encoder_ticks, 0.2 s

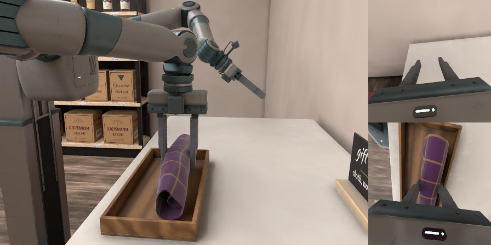R joints 99 65 -105 117 -90 82 -40, 516 -380 63, 0 -1 -100, 100 3 0, 55. L joints 110 34 -126 116 37 -65 -72, 741 198 136, 78 7 -62, 9 -100 0, 60. Torso joints 691. Base. Camera 637 -1079 333, -15 96 -24, 99 15 -1
3174,2791,852,3378,1021,2986,1588,55,3301,2440,619,3363,2471,1304,1225,60,691,0,0,2048

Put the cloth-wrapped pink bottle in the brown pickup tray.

3154,2812,833,3415,989,2959,1609,45,3302,2440,619,3364,2472,1303,1225,60,690,0,0,2048
